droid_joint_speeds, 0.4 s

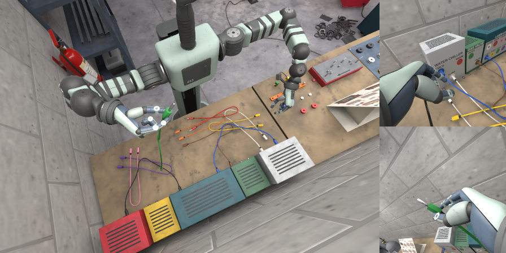R joints 151 72 87 101 45 -30 27, 426 -212 710, 11 99 -6, 99 -12 -6, 4, tips 13 29 104, 13 52 105, 6 38 52, -8 37 46. L joints 93 96 90 123 44 -13 -49, 414 290 253, -5 -59 -81, -100 9 0, 12, tips 12 -22 104, 13 -57 106, 5 -36 62, -8 -34 55. Torso joints 793. Base. Camera 621 -200 1092, -35 8 -93, 41 91 -8

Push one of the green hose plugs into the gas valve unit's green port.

[-0.67, -0.05, -0.04, -0.01, -0.84, -1.01, 0.25, 1.00, 0.002, 0.016, -0.007, 0.002, -0.014, -0.007, 0.000, 0.000, 0.000, 0.000, 0.000, 0.000, 0.00, 0.00, 0.00, 0.00, 0.00, 0.00, 0.00, 0.86, 0.000, 0.000, 0.000, 0.000, 0.000, 0.000, 0.000, 0.000, 0.000, 0.000, 0.000, 0.000, 0.000, 0.000, 0.000, 0.000]
